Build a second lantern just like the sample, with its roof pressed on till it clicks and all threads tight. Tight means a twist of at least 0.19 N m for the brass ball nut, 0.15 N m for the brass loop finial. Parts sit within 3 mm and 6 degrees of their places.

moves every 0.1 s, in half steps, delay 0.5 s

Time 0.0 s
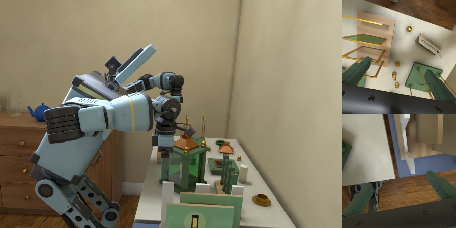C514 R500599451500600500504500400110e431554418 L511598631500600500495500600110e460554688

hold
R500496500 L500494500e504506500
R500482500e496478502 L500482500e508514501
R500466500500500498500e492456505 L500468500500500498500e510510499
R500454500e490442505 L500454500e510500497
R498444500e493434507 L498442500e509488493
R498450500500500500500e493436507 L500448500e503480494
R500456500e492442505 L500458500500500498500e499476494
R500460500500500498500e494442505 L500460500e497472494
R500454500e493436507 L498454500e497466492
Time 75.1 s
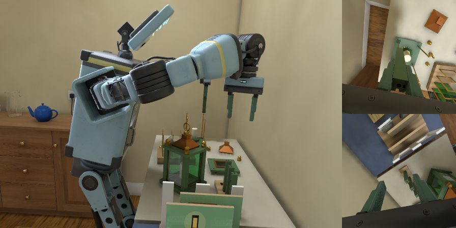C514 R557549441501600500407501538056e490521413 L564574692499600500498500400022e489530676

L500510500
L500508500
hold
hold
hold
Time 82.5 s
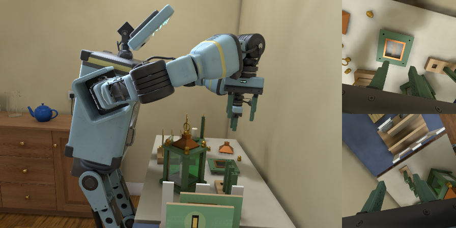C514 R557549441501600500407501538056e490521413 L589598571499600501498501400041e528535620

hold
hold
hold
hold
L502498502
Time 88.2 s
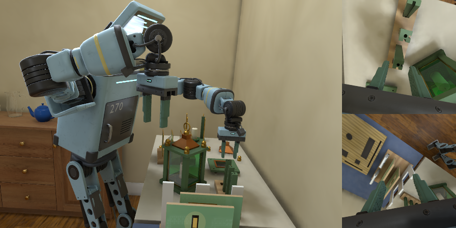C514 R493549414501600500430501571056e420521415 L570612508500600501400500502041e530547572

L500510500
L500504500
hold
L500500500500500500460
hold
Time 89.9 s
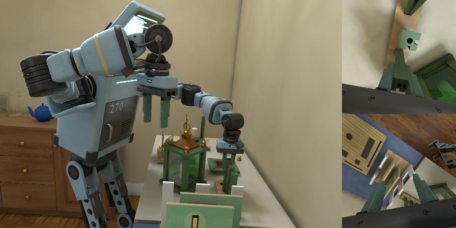C514 R493549414501600500430501571056e420521415 L570622508500600501400500502022e529551572

L526440586
L526440586
L526440586e509462574
L526442584
L526442584
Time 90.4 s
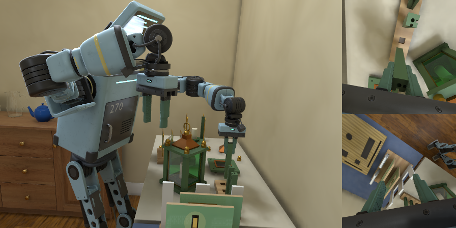C514 R493549414501600500430501571056e420521415 L573607517500600501400500502022e535542584

L526442584
L526442582
L523446578
L520454566
L517462551
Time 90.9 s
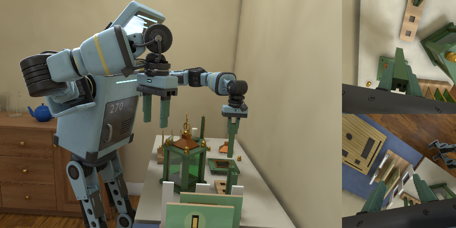C514 R493549414501600500430501571056e420521415 L580591541500600500400500502022e538533605

L511476535
L506484522
L503494510
hold
hold
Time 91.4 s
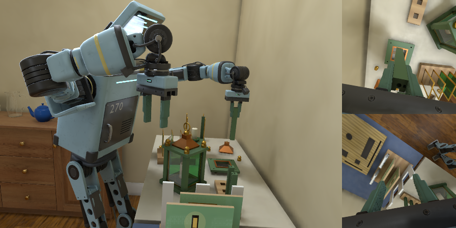C514 R493549414501600500430501571056e420521415 L586575563500600500400500502022e536526622

hold
B500500501
B500500509
B499499523
B498499540
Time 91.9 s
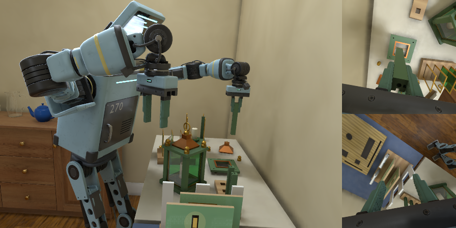C514 R493549414501600500430501571056e420521415 L587572567500600500400500502022e536526623

B497499553
B497499563
B497498568
B497498569
B497498564
B497499556
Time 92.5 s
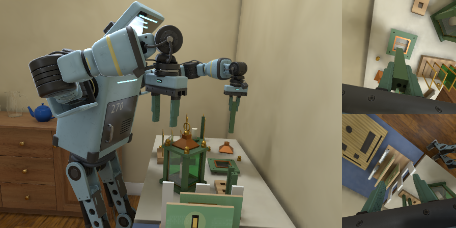C514 R504549420501600500424501565056e434521415 L585573581500600501400500494022e527526635

B498499543
B499500528
hold
hold
hold
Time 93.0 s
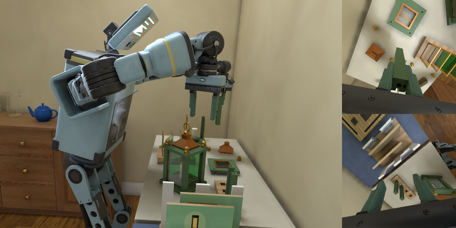C514 R532549443501600500410501544056e466521422 L572573619500600500405500469022e502526657

hold
hold
hold
L499498510500504500500
L496496524500508500500
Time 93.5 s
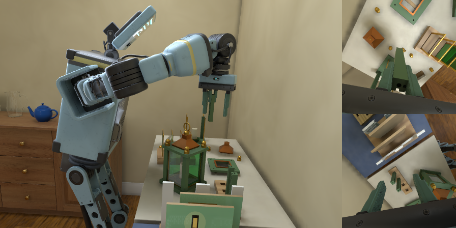C514 R539549451501600500408501538056e472521424 L567573629499600500407500463022e497526660

L494492549500516500500
L492488571500522500500
L492486587500528500500
L491484597500532500500
L490484591500530500500
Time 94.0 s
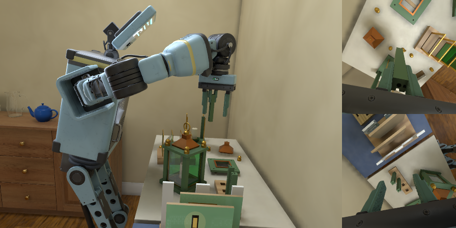C514 R539549451501600500408501538056e472521424 L566572630499600500406500465022e496526662

L491490579500526500500
L493510557502520500500
L495528537502512500500
L498530518500506500500
L501522506500502500500
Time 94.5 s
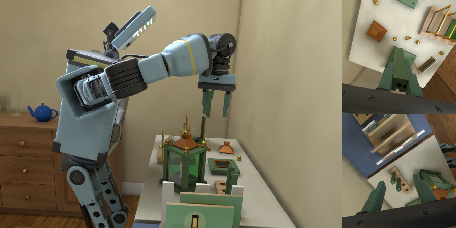C514 R539549451501600500408501538056e472521424 L564569651499600500401499488022e490526670

hold
L500504498
hold
hold
hold
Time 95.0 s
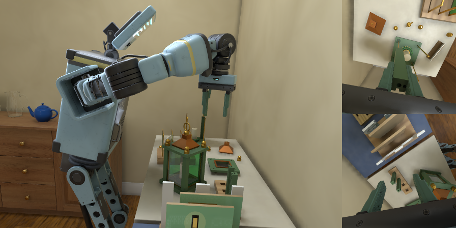C514 R539549451501600500408501538056e472521424 L562573663499600500400499501022e487529674

L500502500
L502506500
L502510498
L502510498
L502510500
L500510500
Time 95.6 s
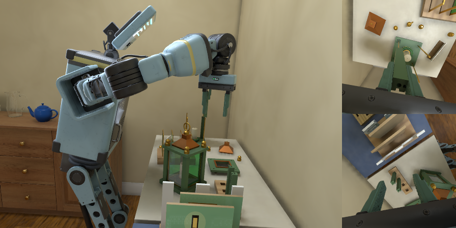C514 R539549451501600500408501538056e472521424 L562574663499600501400499501022e487529674

L500510500
L500506500
hold
hold
L500512500
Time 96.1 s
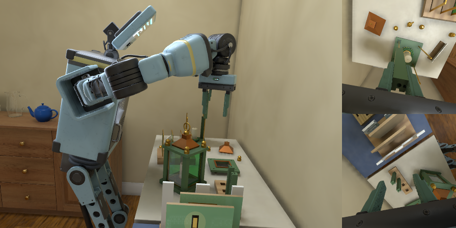C514 R539549451501600500408501538056e472521424 L563577662499600501400499501022e487530674

L500526500
L500550500
L500570500
L498584500e500526504
L500584500
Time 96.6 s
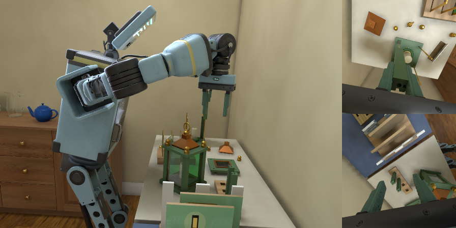C514 R539549451501600500408501538056e472521424 L563579662499600501400499501022e487531674

L500584500500502500500
L500588500
L500584500
L500578500
L500564500
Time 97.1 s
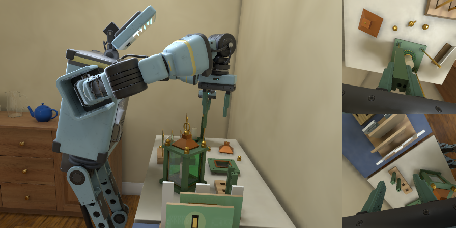C514 R539549451501600500408501538056e472521424 L563595662499600501400499501022e487536675

L498548500
L498530500
L500516500
L500506500
L500502498498500498500
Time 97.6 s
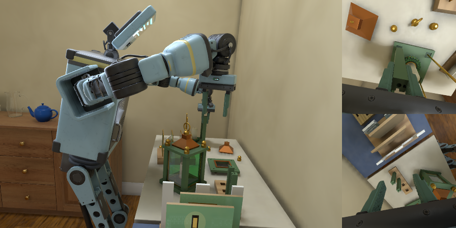C514 R539549451501600500408501538056e472521424 L563619663499600501400499502022e489547673

L502504498496500496500
L502502500496500496500
L502500498
L502500498
hold
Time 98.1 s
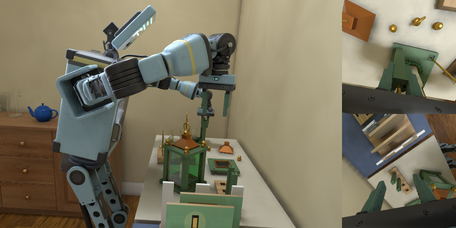C514 R539549451501600500408501538056e471521424 L563623663499600501400499502022e489549673

L502502498
L500504498500500500500
L500506498
L500504500500500500500
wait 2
L500504500500500500516
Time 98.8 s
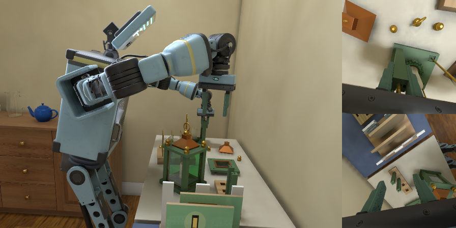C514 R539549451501600500408501538056e471521424 L563624663500600500400500502022e489549673

hold
hold
hold
hold
hold
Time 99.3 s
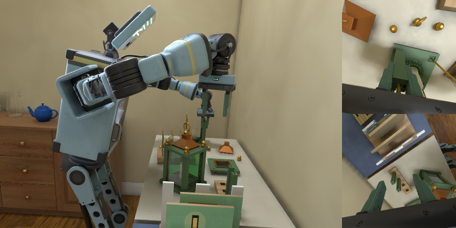C514 R539549451501600500408501538056e472521424 L563624662500600501400500502029e489549673

hold
L500488500
L500474500
L500450500
L498432500
L500420500
L499422492
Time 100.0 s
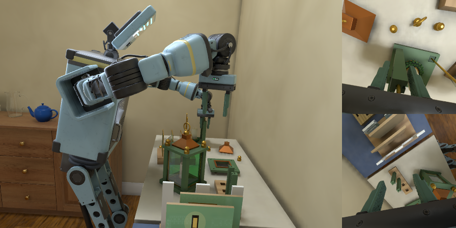C514 R539549451501600500408501538056e472521424 L563624662500600501400500502038e489549673

L497442470e502468500
L493468446500500502503
L492500430
L493518426
L492528434
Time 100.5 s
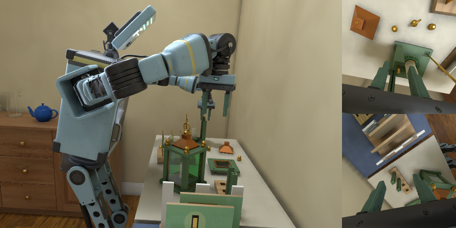C514 R539549451501600500408501538056e471521424 L563608662500600501400500502038e487544675

L493524446
L495516462
L498510476
L499506490
hold
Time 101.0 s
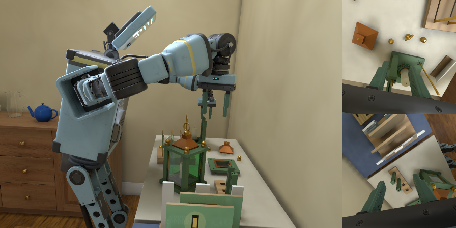C514 R539549451501600500408501538056e472521424 L561605647500600501400500502041e489540673

L500500500
hold
B500500499
B499500494
B498499484
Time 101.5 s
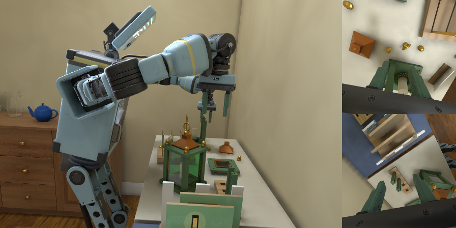C514 R539549451501600500408501538056e472521424 L560608639500600501400500502041e491542671

B497499472
B496499461
B495498451
B493498442
B492498436
B492497429
B492497424
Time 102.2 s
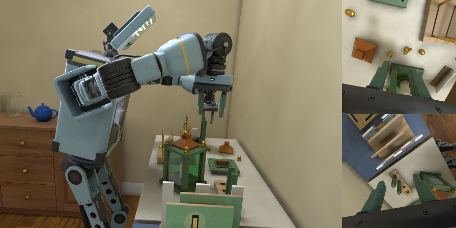C514 R532549444501600500410501544056e460521420 L564608631500600501400500508041e499542665

B491497422
B491498421
B491498422
B491498424
B491497429
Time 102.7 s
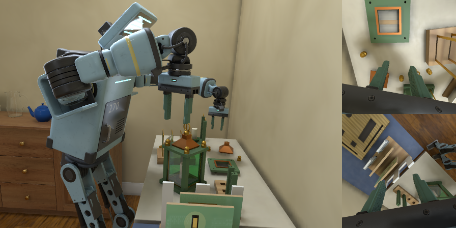C514 R499549421501600500423501563056e422521414 L575608594500600501405500531041e520541642

B492497435
B494498442
B495499451
B496499461
B497499472
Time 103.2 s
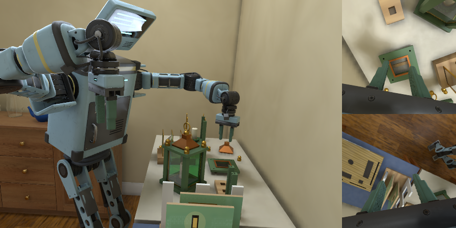C514 R453549403501600499444501583056e378521419 L575608548500600501418499557041e536542610

B498499484
hold
hold
hold
hold
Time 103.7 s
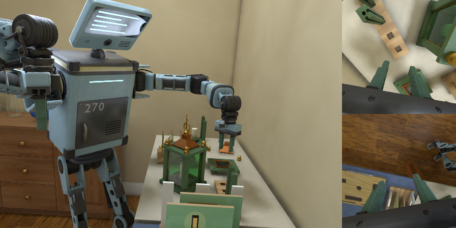C514 R421549399501600499461501592056e353521427 L568608519500600501430499571041e541542589

hold
L499500494500494500500
L501500486500486500500
L503502472500474500500
L504502459500462500500
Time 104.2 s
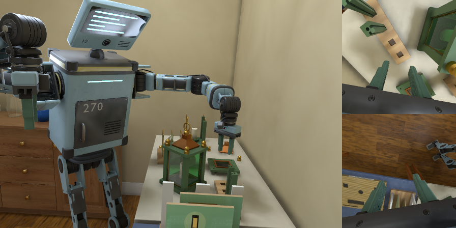C514 R418549399501600499462501593056e351521428 L567608516500600501431500573041e541542588

L505502445500450500500
L506502437500442500500
L504502437500442500500
L505502445500448498500
L504502457500458498500
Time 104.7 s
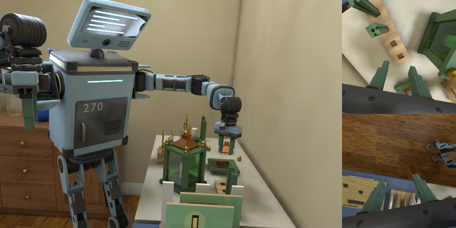C514 R418549399501600499462501593056e351521428 L568608512500600501422500562041e541542581

L503502468500468500500
L504502478500478500500
L503500486500488498500
hold
L500500500500498500500
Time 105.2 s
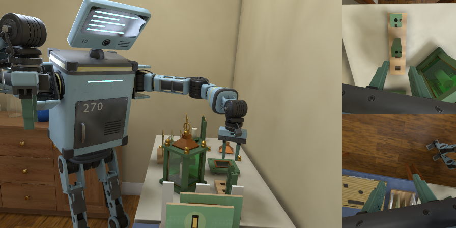C514 R418549399501600499462501593056e351521428 L569609497500600501401500517041e536544564

hold
hold
hold
L500510500
L502524500
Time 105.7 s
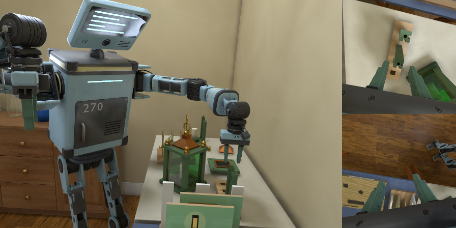C514 R418549399501600499462501593056e351521428 L570609492500600501400500503041e534544560

L502542502
L500554500
L500558500
L500552500
L500538502
L500526500
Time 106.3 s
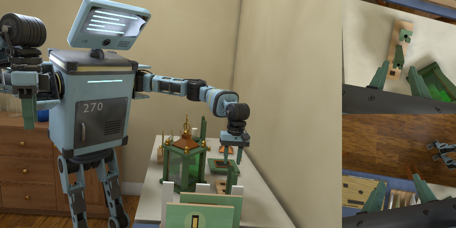C514 R418549399501600499462501593056e351521428 L570612492500600501400500502041e534547559

hold
hold
L500500500
L500500500498500500460
hold
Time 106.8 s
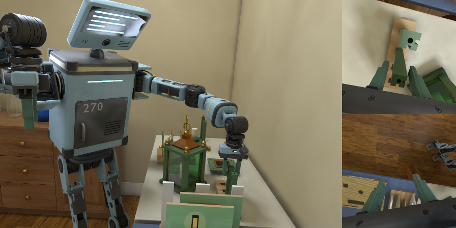C514 R418549399501600499462501593056e351521428 L570625493500600501400500502041e532553557

L500500500500500500500
hold
hold
hold
hold
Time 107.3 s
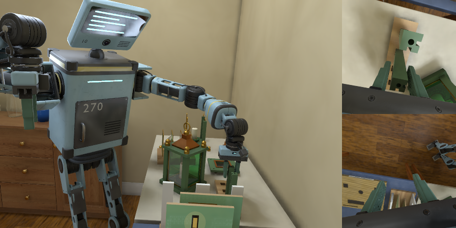C514 R418549399501600499462501593056e351521428 L570626493500600500400500502027e532553557

hold
L500488500
L500470500
L500446504
L503430512
L513430533
L519438554
L527442574
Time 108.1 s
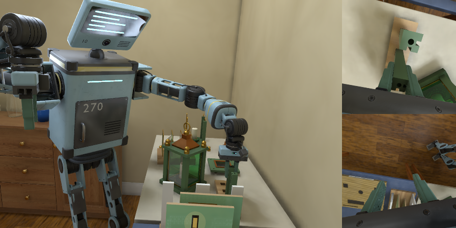C514 R418549399501600499462501593056e351521428 L570625492500600501400500502022e533552558

L532438583
L532436587e517462579
L532436587
L532438587
L530440588
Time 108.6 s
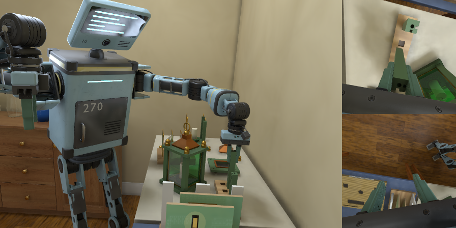C514 R418549399501600499462501593056e351521428 L573608501500600500400500502022e538543571

L532438589
L532438589
L532438587
L532438587502500500500
L532438585
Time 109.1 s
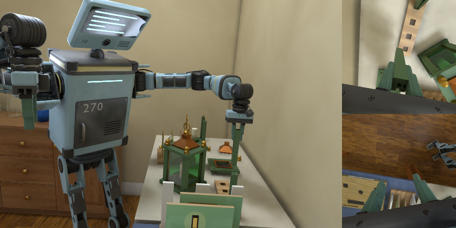C514 R418549399501600499462501593056e351521428 L581591525500600500400500502022e541534592

L530442582
L526450570
L521460556
L513474537
L508484523
